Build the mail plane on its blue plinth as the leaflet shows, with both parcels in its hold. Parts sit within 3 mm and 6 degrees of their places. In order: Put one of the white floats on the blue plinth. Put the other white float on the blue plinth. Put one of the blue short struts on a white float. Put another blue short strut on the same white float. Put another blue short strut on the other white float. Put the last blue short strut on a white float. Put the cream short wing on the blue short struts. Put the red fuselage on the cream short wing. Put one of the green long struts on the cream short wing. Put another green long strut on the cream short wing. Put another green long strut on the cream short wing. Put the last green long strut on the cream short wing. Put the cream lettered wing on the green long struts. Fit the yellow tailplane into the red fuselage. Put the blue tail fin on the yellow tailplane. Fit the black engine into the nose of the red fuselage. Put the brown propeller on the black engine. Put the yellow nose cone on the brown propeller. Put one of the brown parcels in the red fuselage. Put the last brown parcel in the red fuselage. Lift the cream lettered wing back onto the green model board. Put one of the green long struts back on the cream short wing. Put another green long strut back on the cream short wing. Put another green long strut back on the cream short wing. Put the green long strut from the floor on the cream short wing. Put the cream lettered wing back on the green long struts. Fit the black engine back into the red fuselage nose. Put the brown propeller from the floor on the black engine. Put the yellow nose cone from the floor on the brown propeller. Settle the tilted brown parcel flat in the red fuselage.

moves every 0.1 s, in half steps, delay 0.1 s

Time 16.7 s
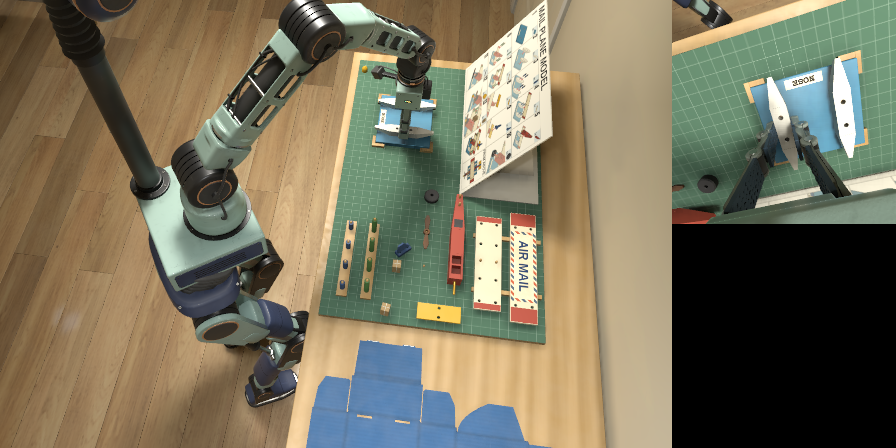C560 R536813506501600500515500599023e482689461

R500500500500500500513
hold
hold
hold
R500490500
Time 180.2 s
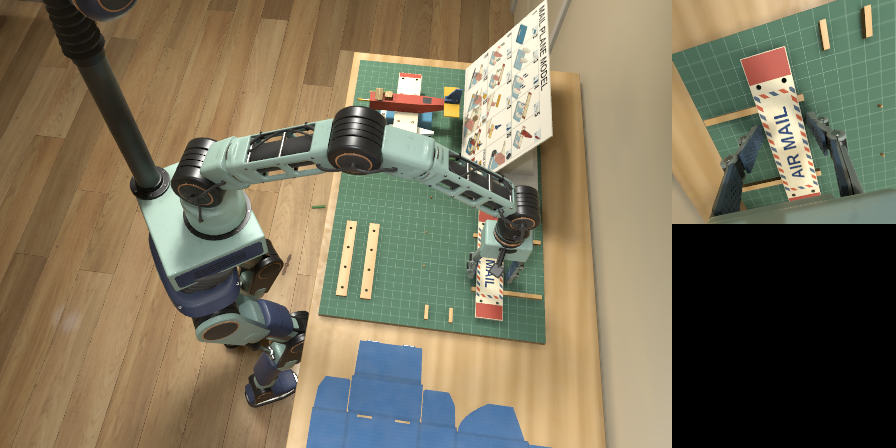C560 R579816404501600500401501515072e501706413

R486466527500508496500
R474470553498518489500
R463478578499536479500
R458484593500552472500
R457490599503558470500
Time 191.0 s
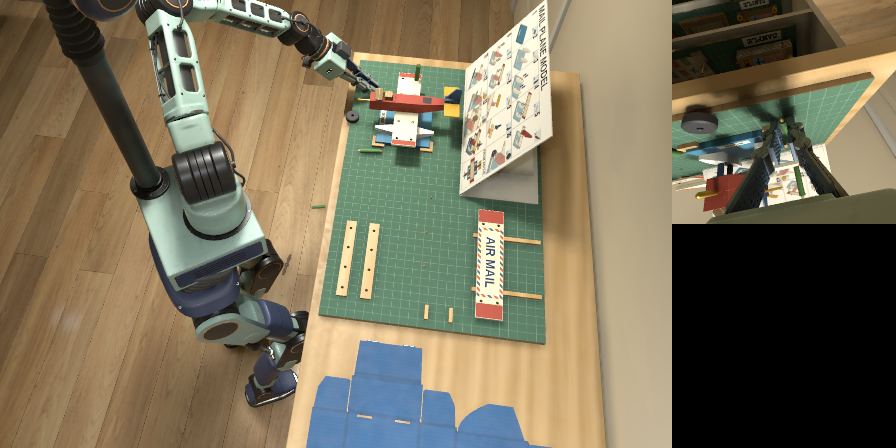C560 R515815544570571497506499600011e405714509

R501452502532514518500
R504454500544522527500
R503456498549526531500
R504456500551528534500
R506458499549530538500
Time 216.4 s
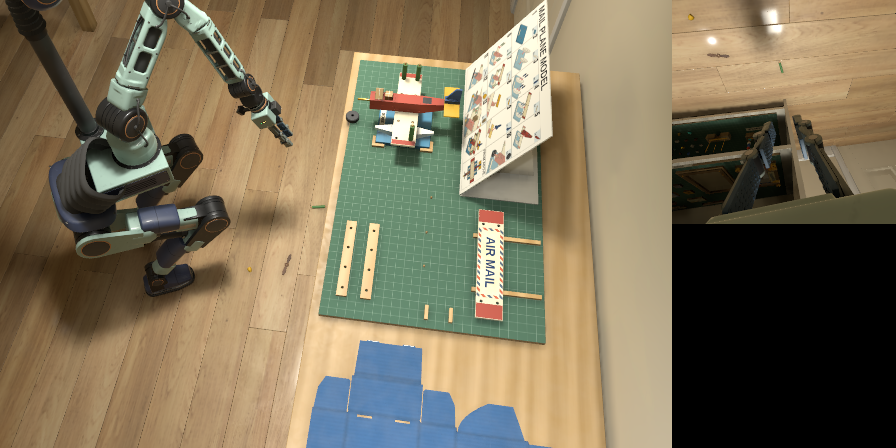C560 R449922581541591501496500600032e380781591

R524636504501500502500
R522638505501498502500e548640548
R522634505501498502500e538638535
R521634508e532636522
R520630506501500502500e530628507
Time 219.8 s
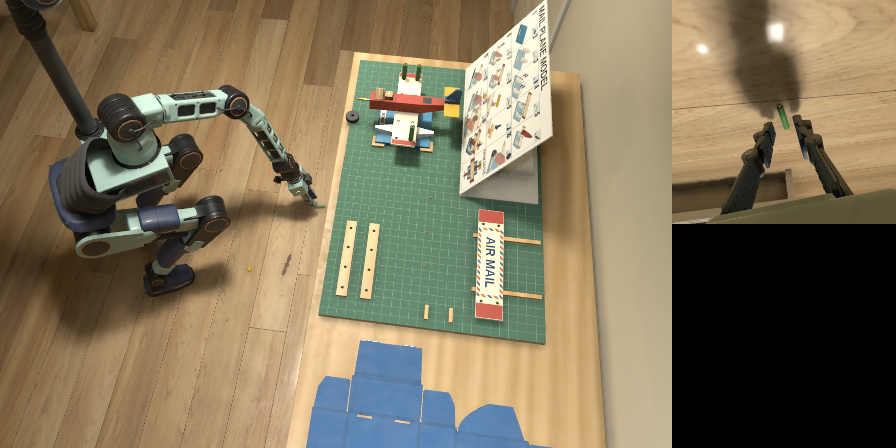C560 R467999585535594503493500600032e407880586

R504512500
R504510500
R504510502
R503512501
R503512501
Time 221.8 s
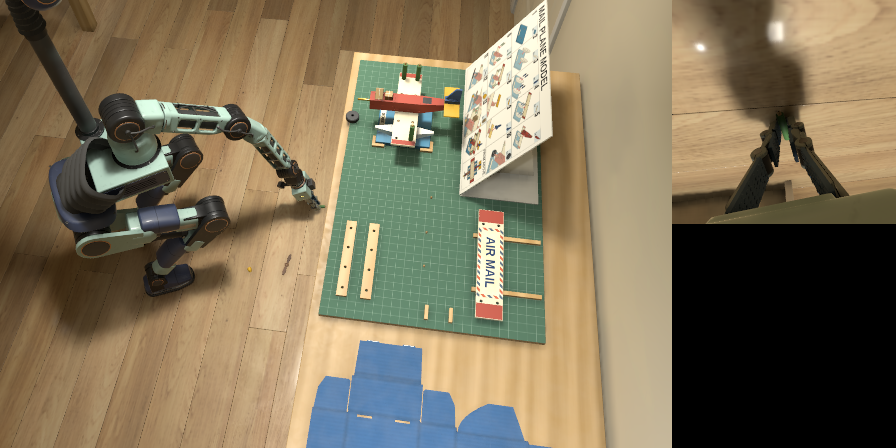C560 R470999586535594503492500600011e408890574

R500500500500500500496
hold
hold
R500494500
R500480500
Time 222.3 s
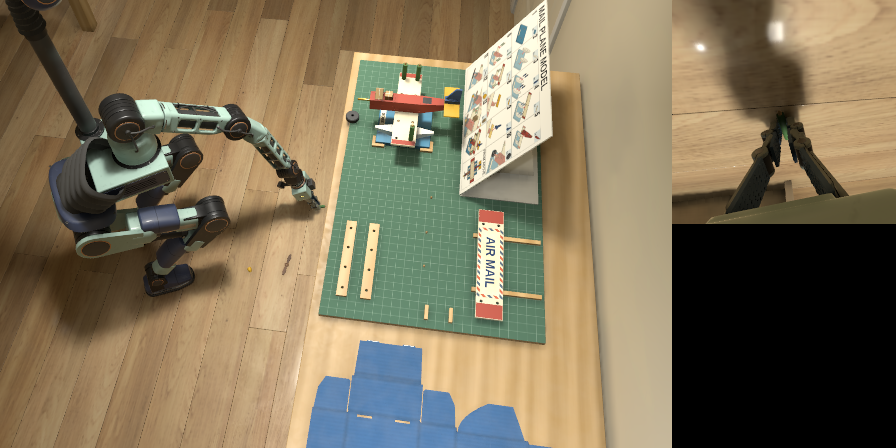C560 R470999585535594503492500600011e408890574

R497462499
R493446500
R489434497
R486424497e497422560
R486416497e495416554
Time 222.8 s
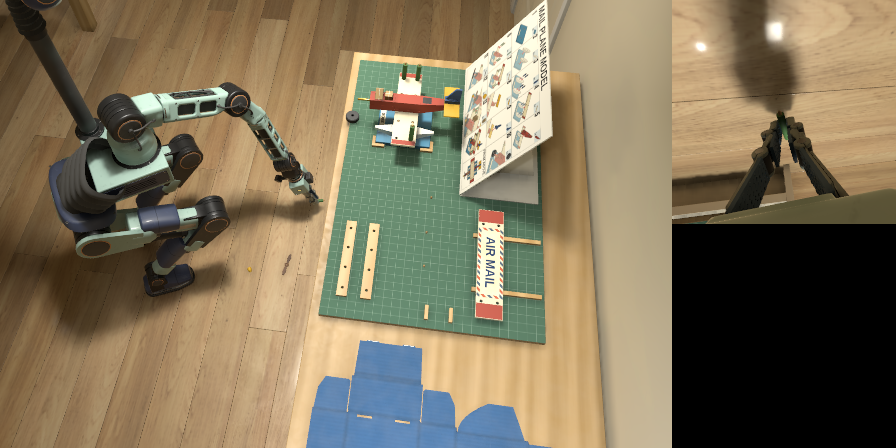C560 R468999585535594503492499600011e408877587

R485410498e492412549
R482402497e491406543
R482396497e492396533
R482388497e493388523
R480386498
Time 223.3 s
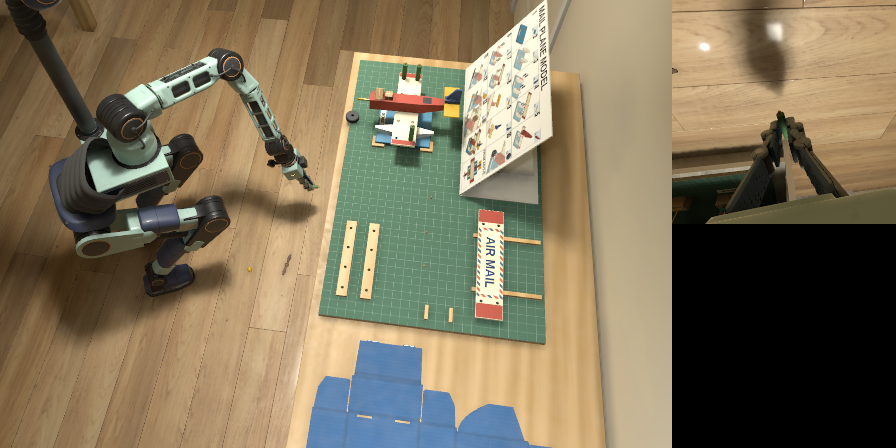C560 R464993584535593503493499600011e405853601

R478384499e485382507
R477376497e480374498
R477372497e478368483
R479372496e478364467
R479372496e474364450
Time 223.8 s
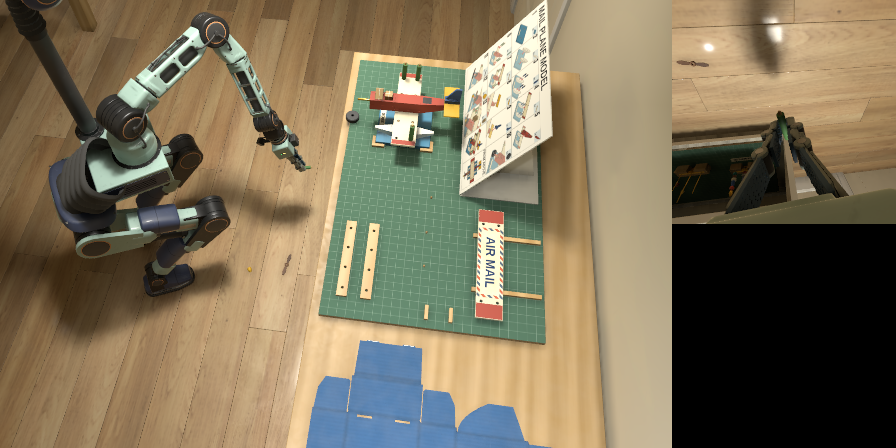C560 R457959584535593503493499600011e399820602

R479374496e473364432
R477372497e472364407
R477374497499500503500e474368373
R480378498e478382345
R485380498
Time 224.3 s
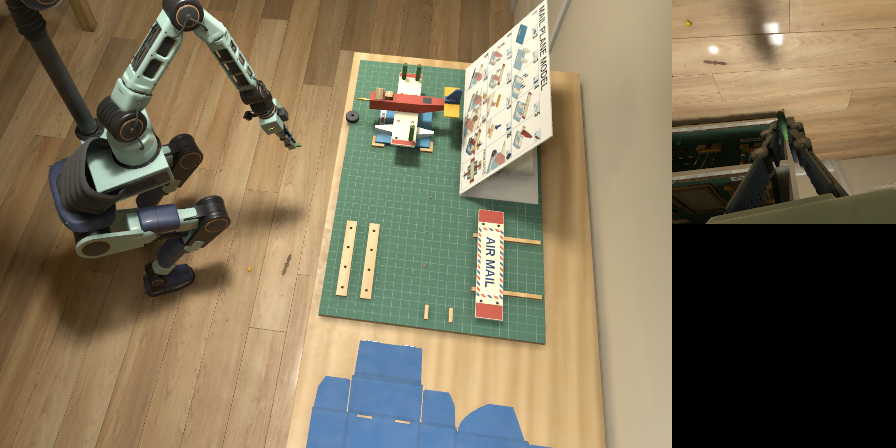C560 R451925583535594503493499600011e390783582

R486382497
R486384497
R484388496
R485398498
R487402498
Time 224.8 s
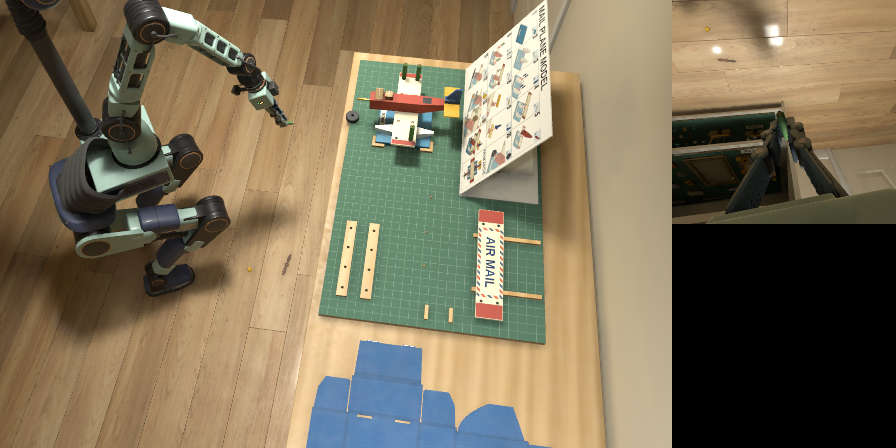C560 R446894582535594503493500600011e377762550

R490410499
R490418499
R490428499
R493448500
R497474499
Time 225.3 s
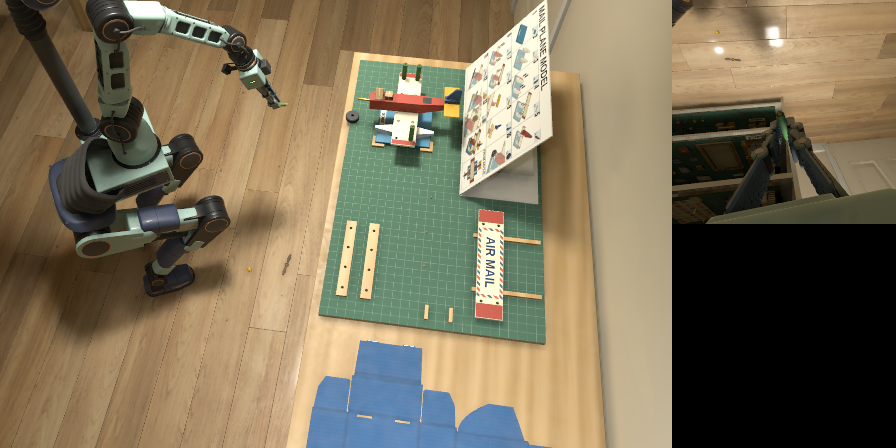C560 R442870581534594503493500600011e355755544

hold
hold
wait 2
R500494500
R500486500e498486501
R500480500e501476502
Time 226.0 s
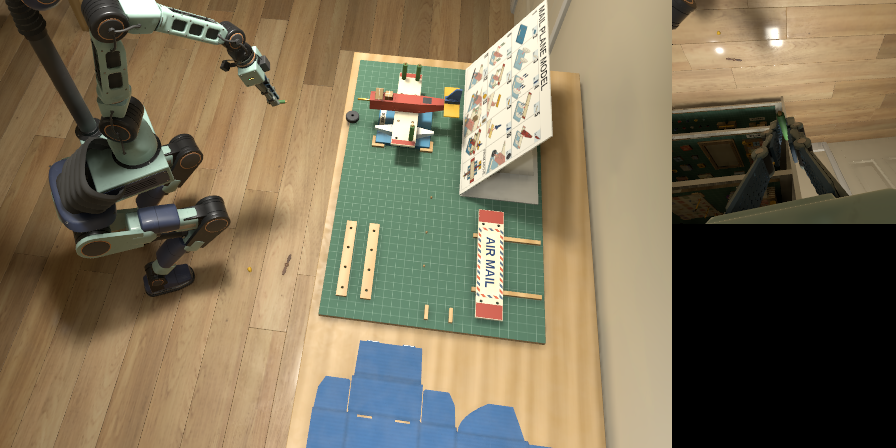C560 R442869581534594503493500600011e355755544

R500476500e503472501
R500468500e500466500
R500460500e499462498
R500454500e496460498
R500450500e493458500
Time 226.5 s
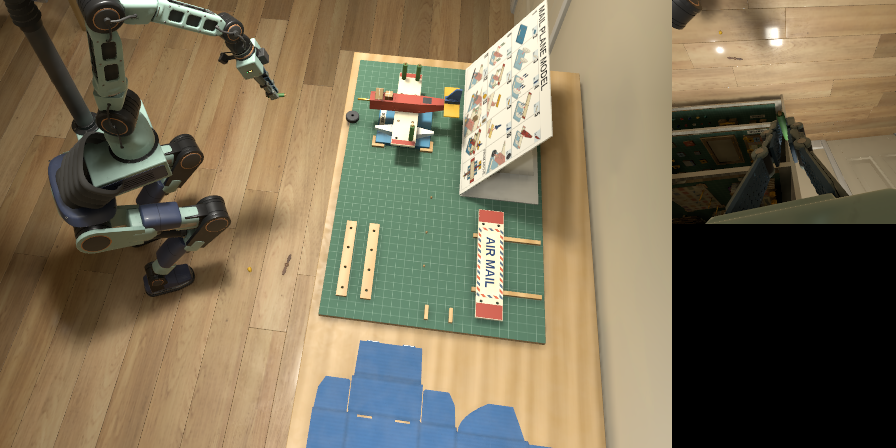C560 R442860581534594503493500600011e354744544

R500454500e494458501
R500460500e500460500
R500458500e499458498
R500458500e500458500
R500460500e500458500
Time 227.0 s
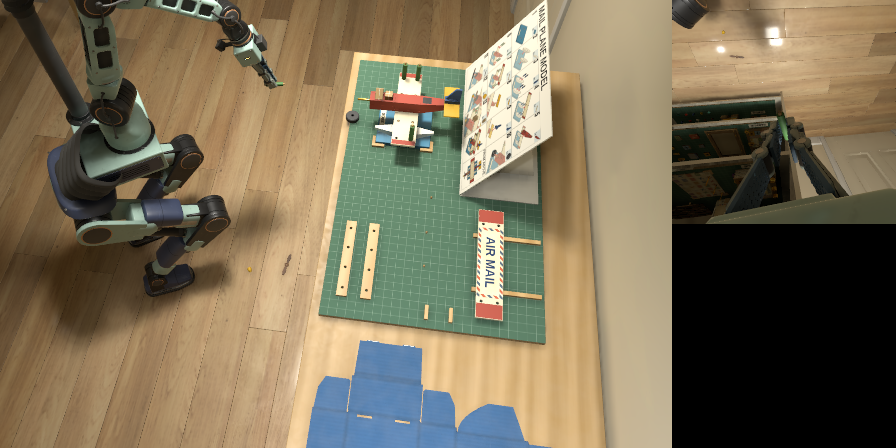C560 R442848581534594503493500600011e354735544

R500462500e502460499
R500460500e500460500
R500462500e500460500
R500460500e500460500
R500460500e500460500
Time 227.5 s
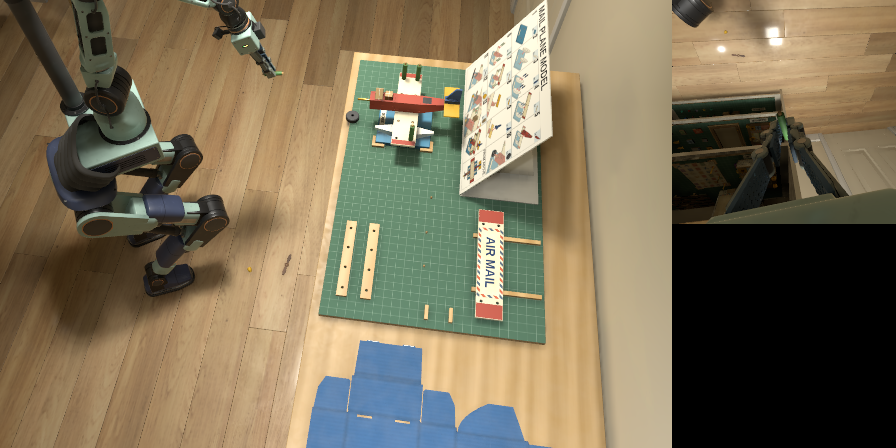C560 R442836581534594503493500600011e354722544

R500462500e500460500
R500462500e500460500
R500464500e500460500
R500458500e497458499
R500458500e499458498
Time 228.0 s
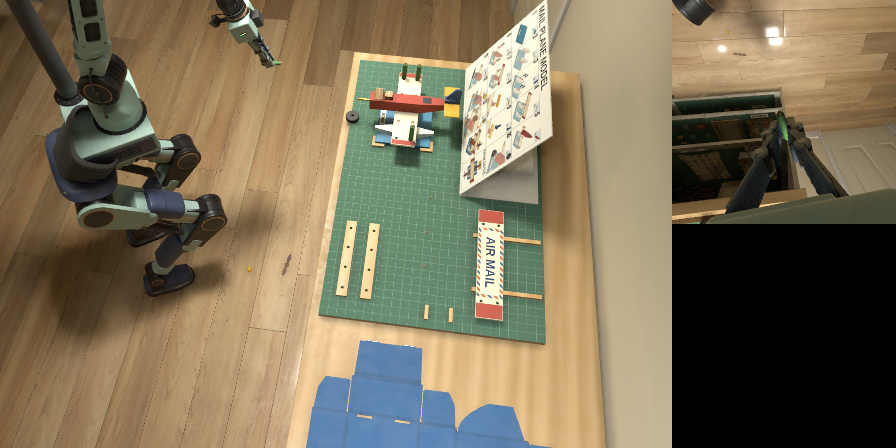C560 R442826581534594503493500600011e354713544

R500460500e500460500
R500462500e500460500
R501458502e500460500
R500460500e500460500
R500462500e500460500
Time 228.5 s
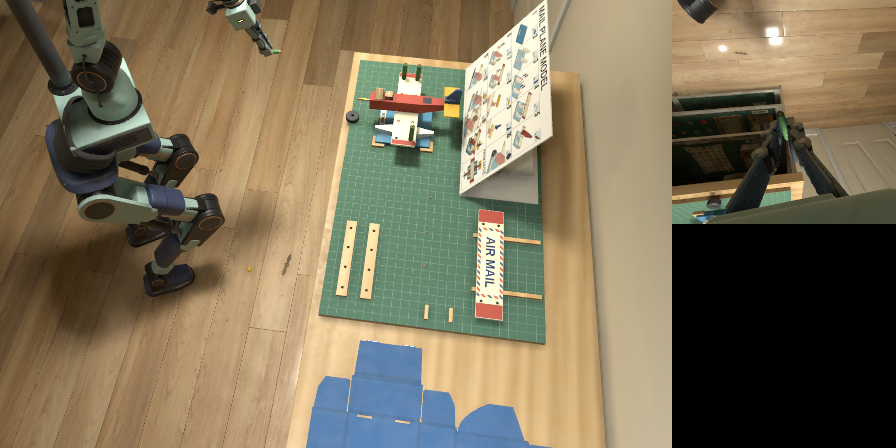C560 R442814581534594503493500600011e354700544

R500462500e500460500
R500462500e500460500
R500460500e499460498
R500460500e499460498
R500460500e500460500
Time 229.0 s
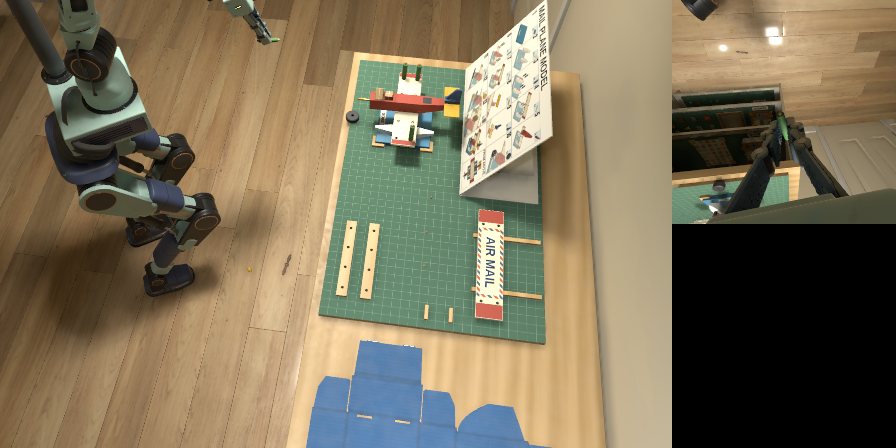C560 R442804581534594503493500600011e354691544

R500462500e500460500
R500462500e500460500
R500460500e500460500
R500458500e500458500
R500458500e500458500
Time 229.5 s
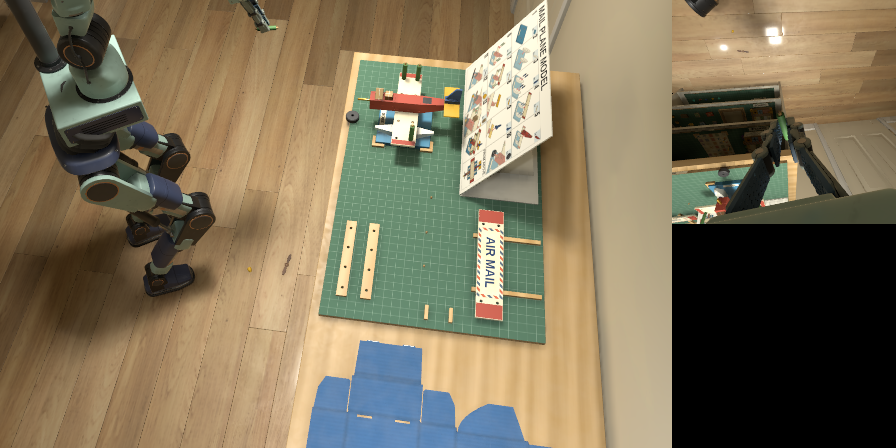C560 R442792581534594503493500600011e354677544

R500460500e500460500
R500464500e500460500
R500468500e504460500
R500472500e506462499
R500480500e504472500
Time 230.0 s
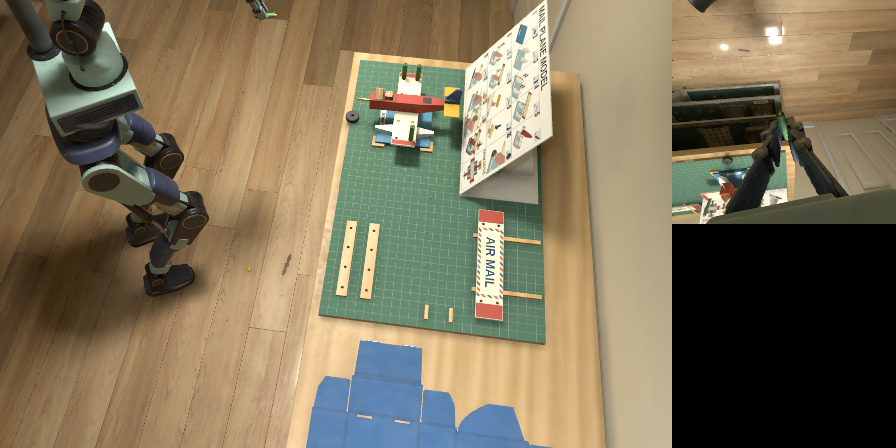C560 R442782581534594503493500600011e354668544

R500486500e500484500
Re497494499
hold
hold
hold
B499497500
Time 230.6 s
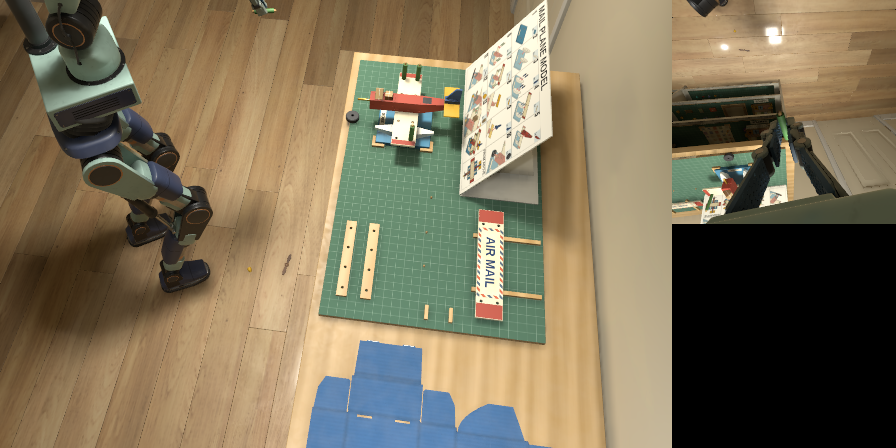C560 R442779581534594503493500600011e355665544

B497493500
B495488500
B493484500
B491480500
B490476500
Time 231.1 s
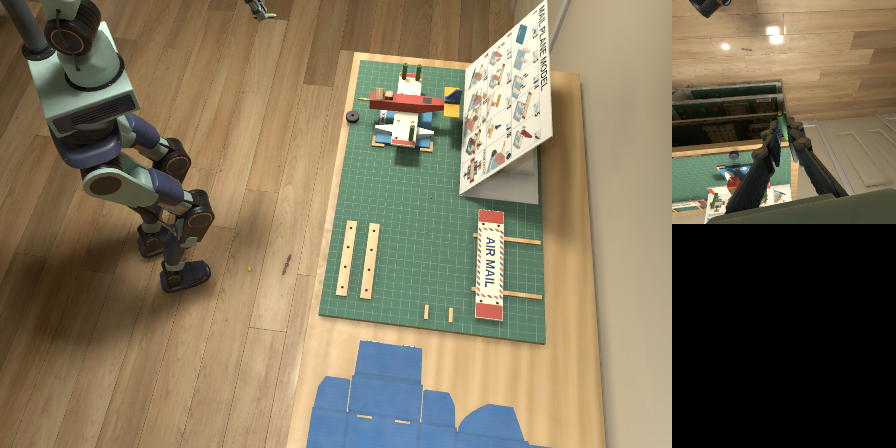C560 R442779574534594503493500600011e355665536

B489472500
B487469500
B486468500
B485466500
B485464500
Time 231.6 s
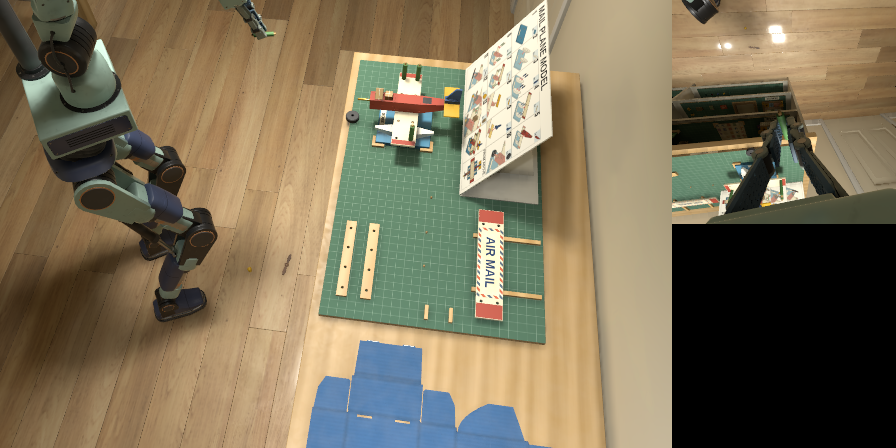C560 R443779555534594503493500600011e356664518

B485464500
B484463500
B484463500
B485463500
B485464500
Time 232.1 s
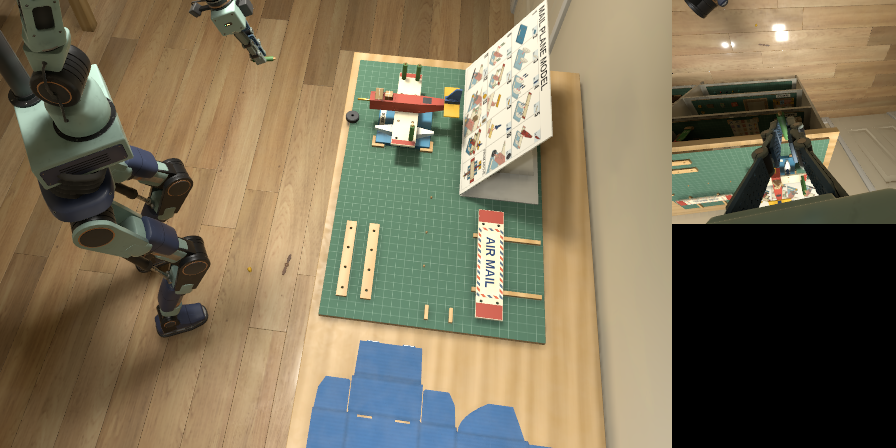C560 R444779533534594503493500600011e357664496

B485466500
B486469500
B488471500
B490474500
B491478500
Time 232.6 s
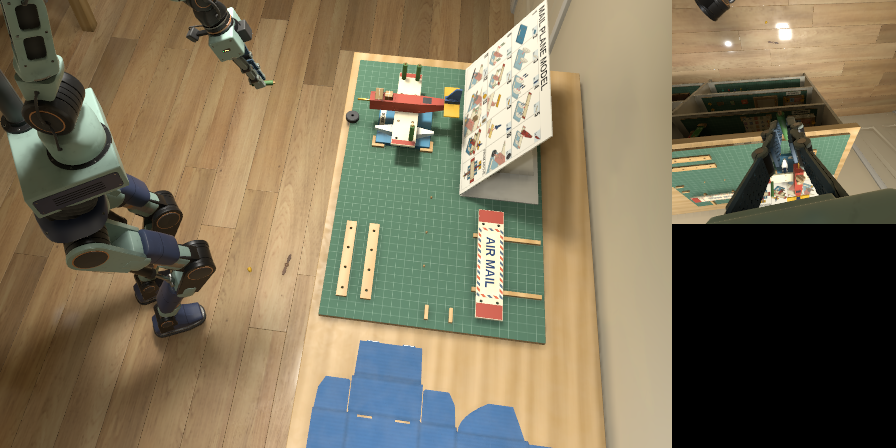C560 R445779514534594503493500600011e358664477

B492481500
B493485500
B495489500
B497494500
B499497500
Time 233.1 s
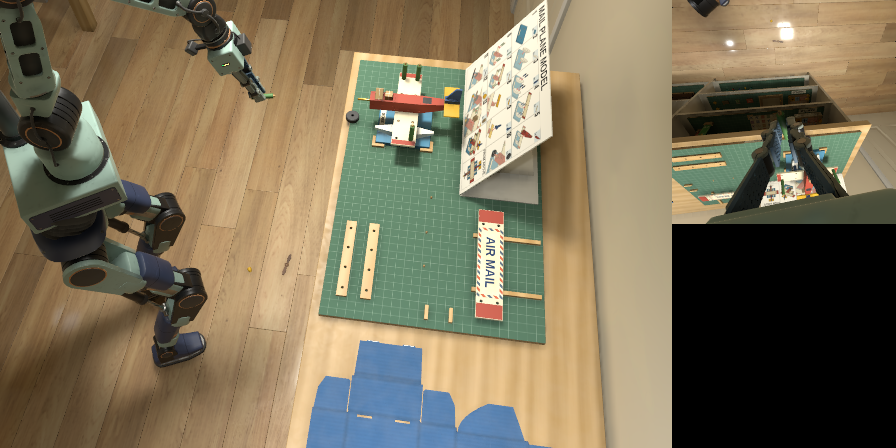C560 R445779506534594503493499600011e358664470

B502497500
B506494500
B511489500
B514484500
B518480500
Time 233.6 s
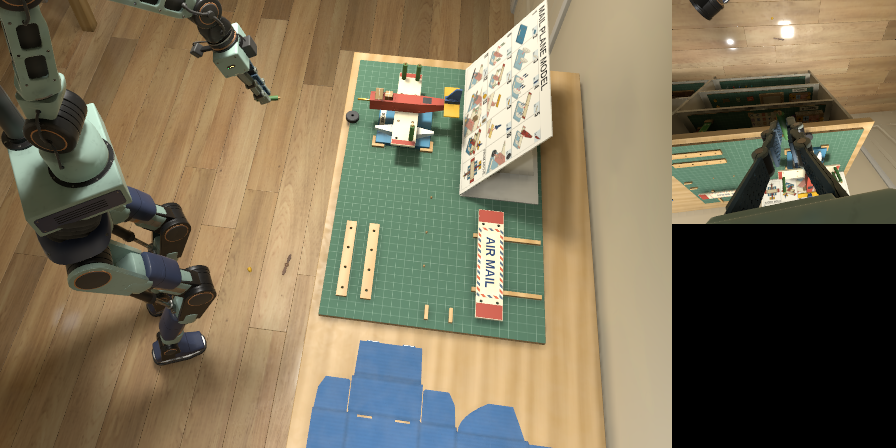C560 R449779505534594503493500600011e361664468

B521477499
B524473499
B527470500
B530467500
B531466499
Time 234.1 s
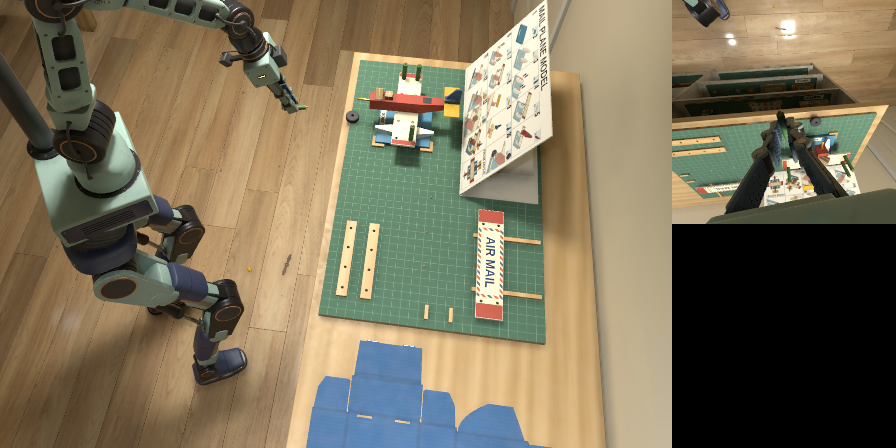C560 R470779496534594503493500600011e382664459

B532464499
B533464500
B534463500
B534463499
B533463499
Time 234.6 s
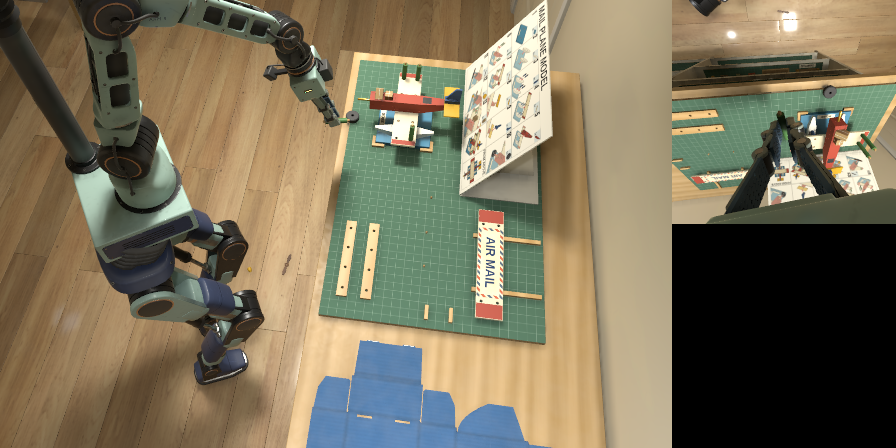C560 R495779485534594502494500600011e408664448

B532465500
B530467500
B528469499
B526471499
B524474500
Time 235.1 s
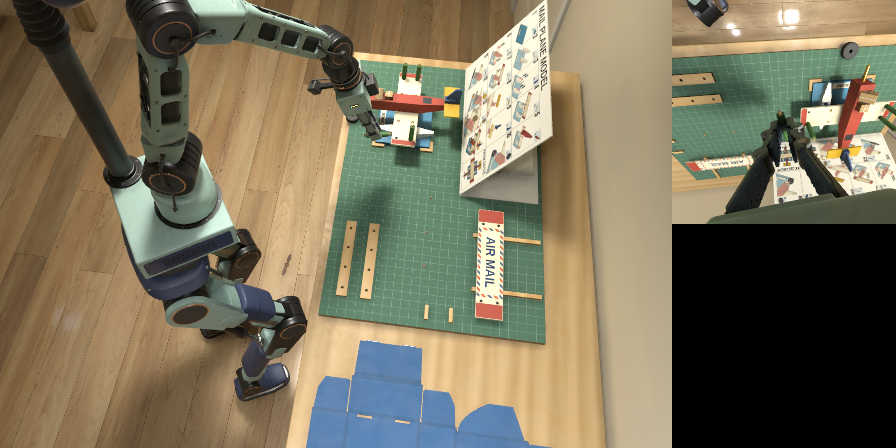C560 R516779476534594502494500600011e426664440

B521477500
B517482500
B513486500
B509490500
B505494499
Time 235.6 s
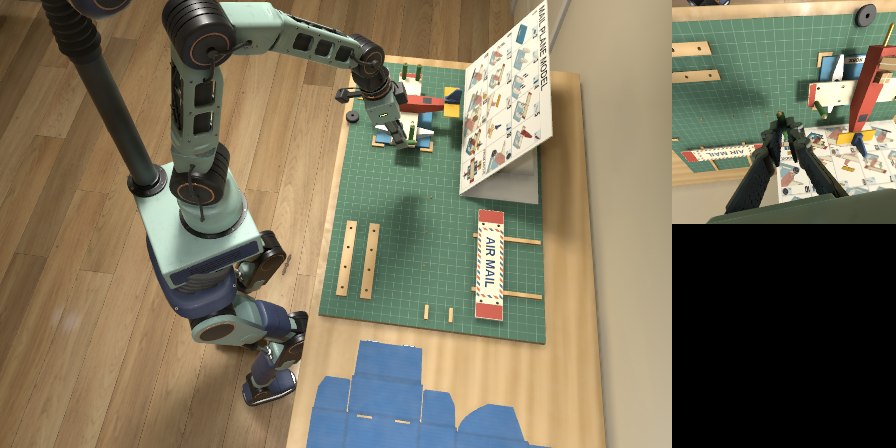C560 R530779471534594502494500600011e442664434

hold
hold
R500504507507508500500
R500508516516516504500
R501512518530526507500
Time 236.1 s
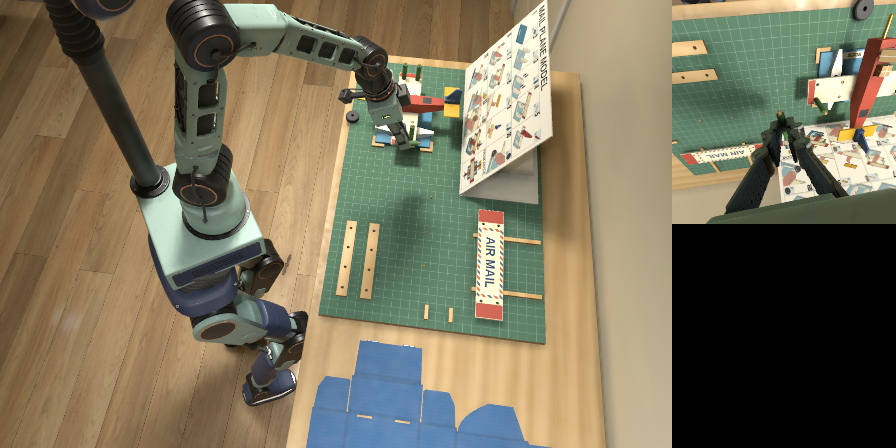C560 R530780471534594505498496600011e443665433

R500514519541536510500
R497514518546544514500
R498514520548546518500
R501514521548544522500
R501514521551544525500
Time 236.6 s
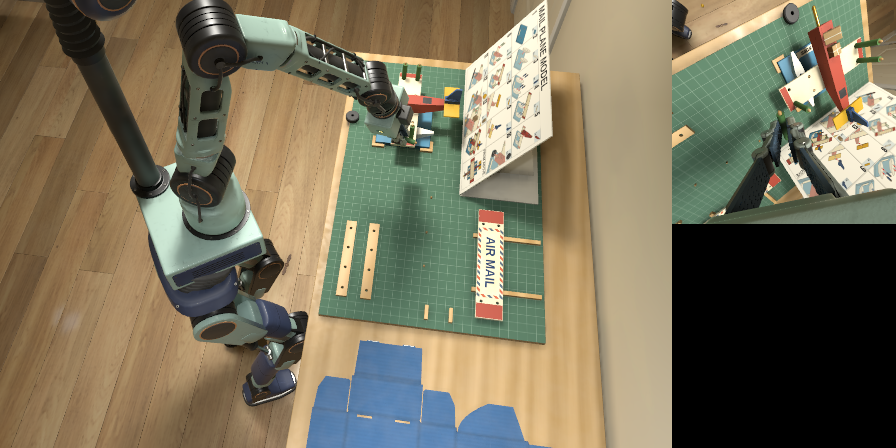C560 R530784476529591530537460584011e446665430

R498514520550542528500
R498512520549540531500
R498510520550538533500
R500510519551536537500e557534428
R500510519550534540500
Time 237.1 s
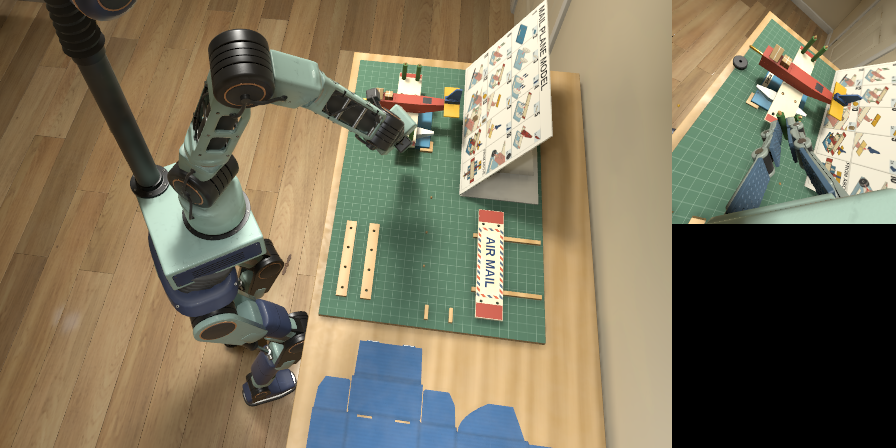C560 R529788482521576561576448539011e457669418

R499512517549530543500
R496512516549526545500
R498512515547524546500
R498512513544520546500
R497514511540516543500
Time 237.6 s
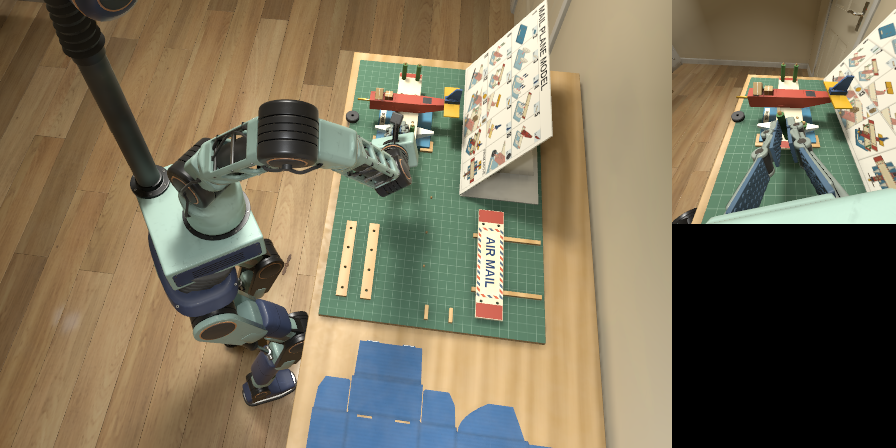C560 R529791486514550586597477497011e474684399

R498520508530510531500
R499524505517504516500
R499516503507502508500
hold
hold
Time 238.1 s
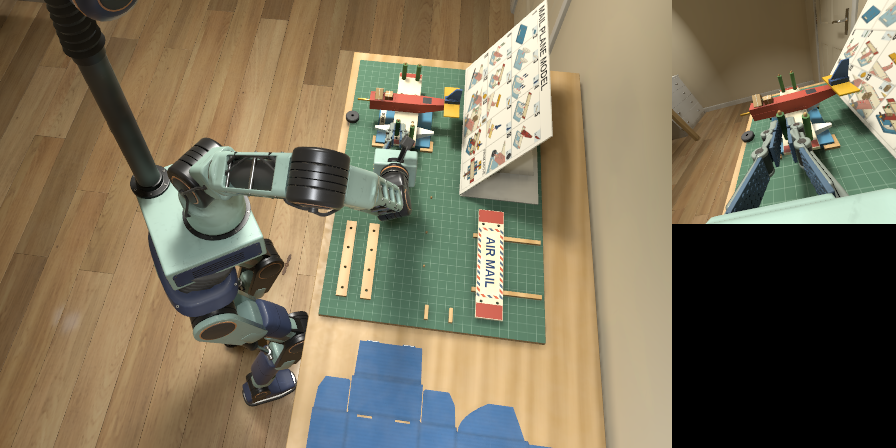C560 R529795488511534593599499488011e485699389

hold
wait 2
R499500498
hold
hold
R502500499
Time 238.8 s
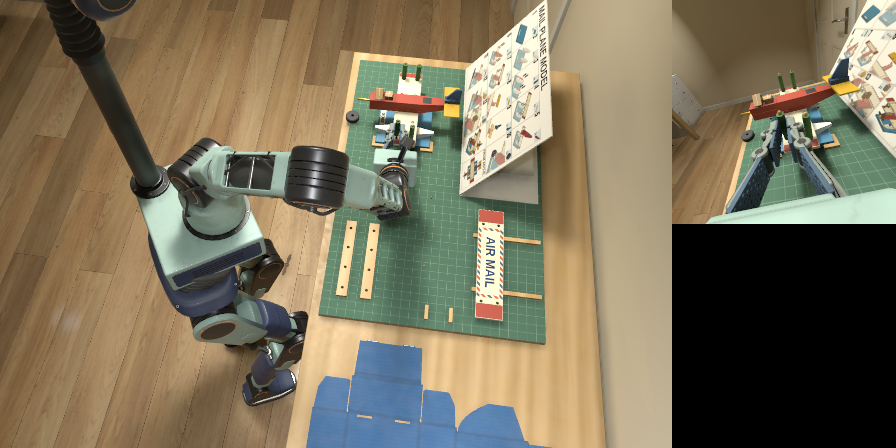C560 R528795488511535593599499488011e485698389

hold
R500500500
R500502500
R500504500
R500506500
R500510500
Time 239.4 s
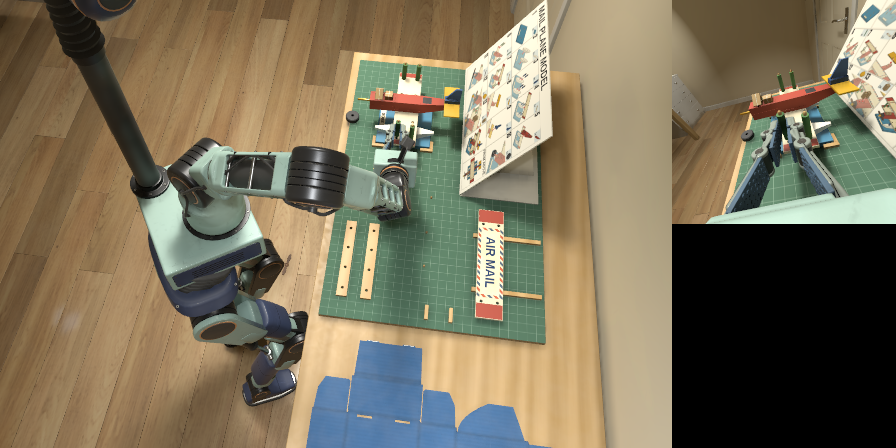C560 R529796488511535593599499488011e485699389

R500512500
R500512500
R500508500
hold
hold
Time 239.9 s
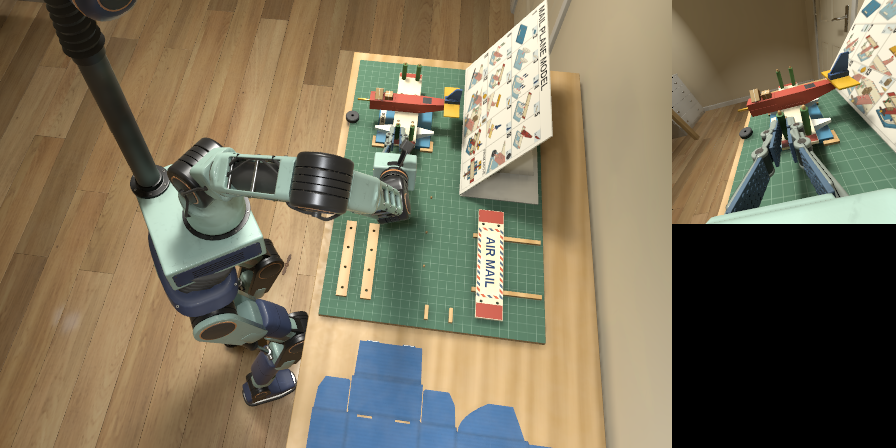C560 R529799488511534593599499488011e487701389

R500500500498500501513
hold
hold
hold
R499500498
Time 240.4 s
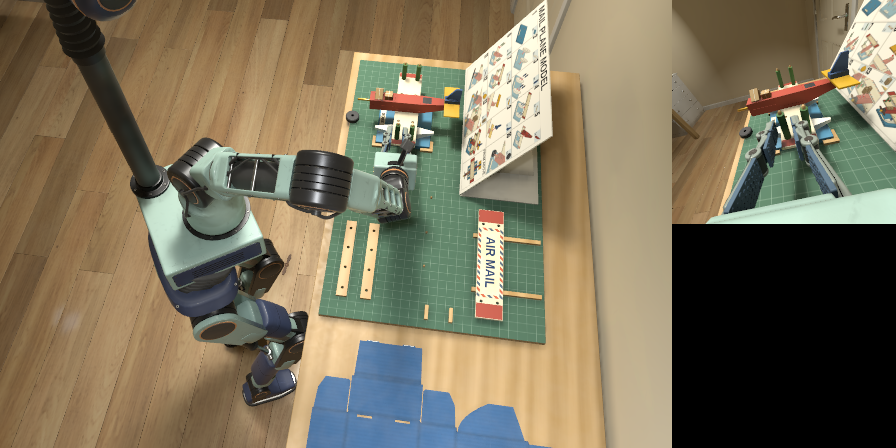C560 R529799488511535593599499488024e487701389

R499494482
R500488462500500500540
R515488440494500501540
R533496419483500503540
R550502404467498504540
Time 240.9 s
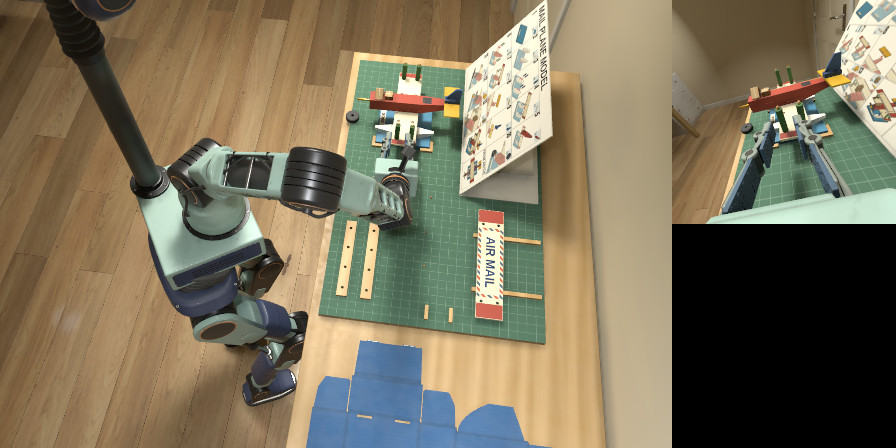C560 R531797477511539592599500488044e482695390

R560508398452498506529
R568510396446500507500
R572510395446502507500
R574512394446502507500
R574514394445502505500
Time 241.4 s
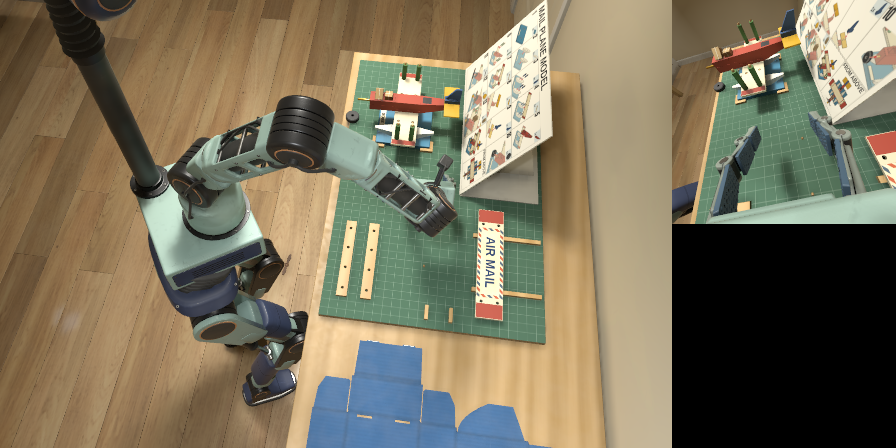C560 R548798449507575566599501488080e480685406

R575516396445502505500e531510547
R577516395443502506500e540522546
R575518396443502506500
R574520399447502504500
R570526404453502503500
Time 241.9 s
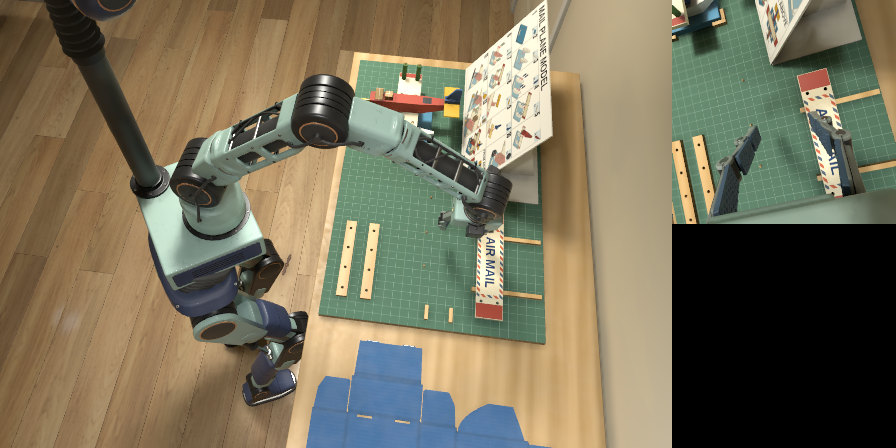C560 R566802423503596526599501486080e489690416

R561530416463502501500
R540534446479502501500
R521534473490500499500
R508522490
hold
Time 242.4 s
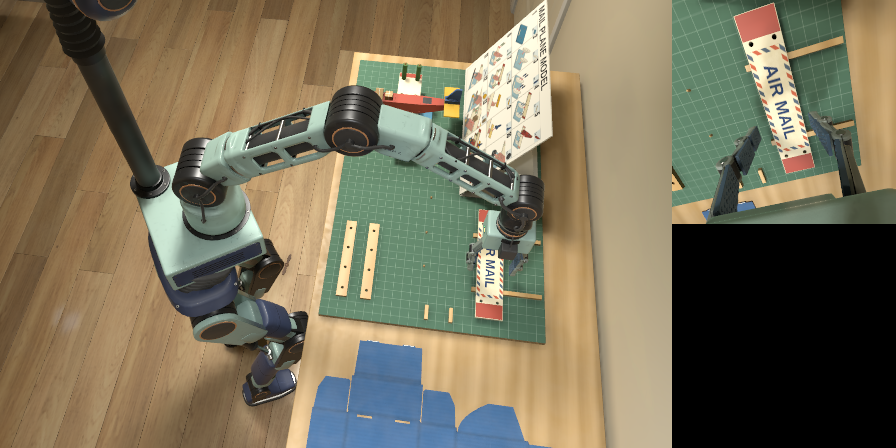C560 R579809404500600500599500485080e500703421

hold
hold
R501518502
R502532503
R501532502
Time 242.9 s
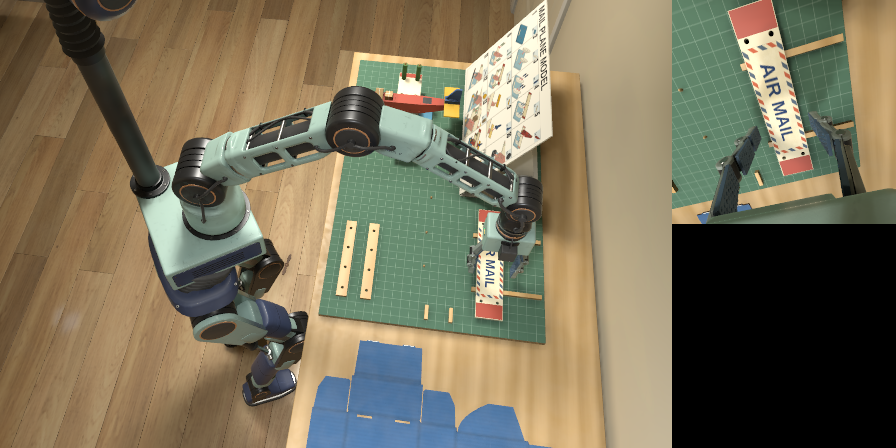C560 R579811404501600499599499485080e501704421

R500522500500500500475
R500510500
hold
hold
hold
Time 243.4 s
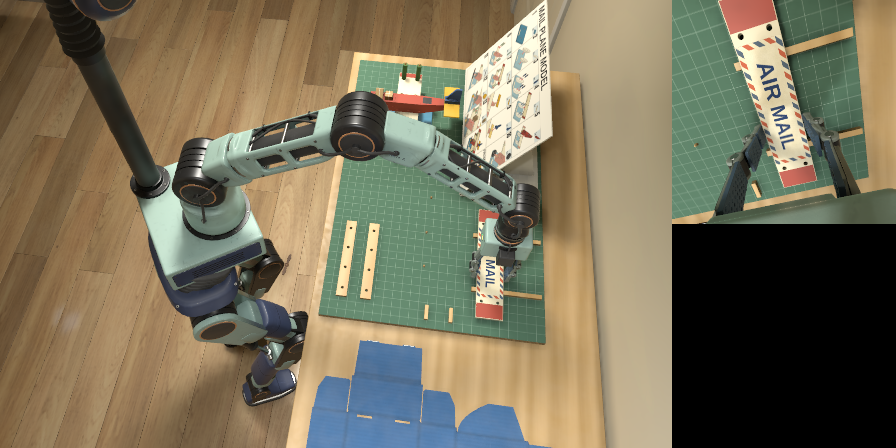C560 R579816404501600499599499485059e502706421

hold
R500496500500500500494
R498482501
R494462501
R479436508
R463418516
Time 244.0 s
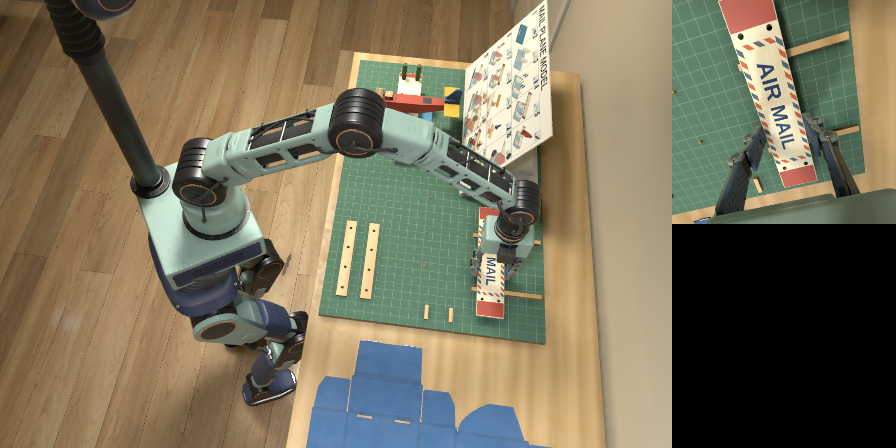C560 R579812405501600499599499485059e501704421

R446414535
R434422554
R432434574
R435446586
R441456596e443456530
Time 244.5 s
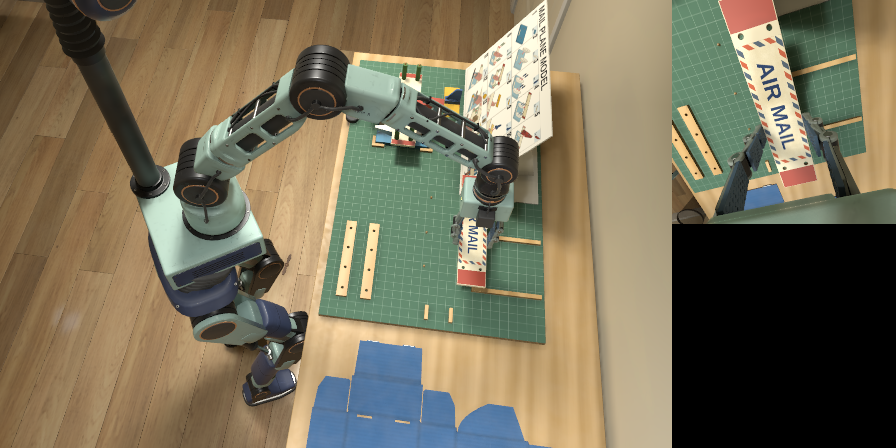C560 R564792416502600499599498485059e484685428

R447464602
R451472609
R455478614
R460482611
R465486612
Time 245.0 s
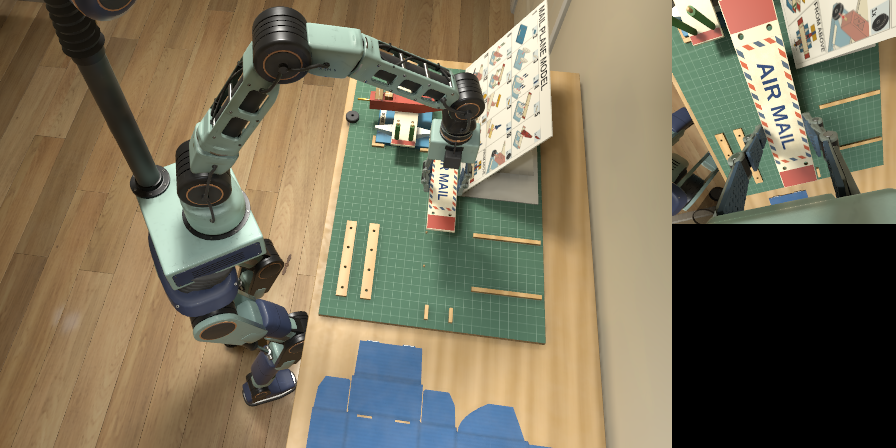C560 R550782445501600499599499485059e470675438

R468492613
R470494616
R473496617
R476502615
R480506617
